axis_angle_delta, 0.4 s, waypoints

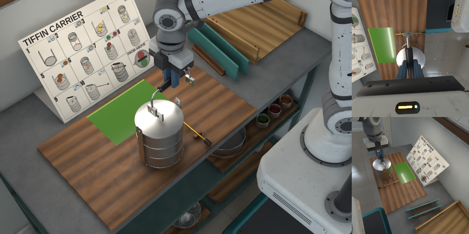R 425 281 296, 0 -1 -100, -100 -3 0, 17. Base. Camera -125 806 1105, 44 -43 -79, -70 -71 0

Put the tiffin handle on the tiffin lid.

position: 0.0 2.3 -0.4; rotation: 0.28 -0.16 -0.95 1.1; gripper: 0.0
base: 0.0 0.0 0.0
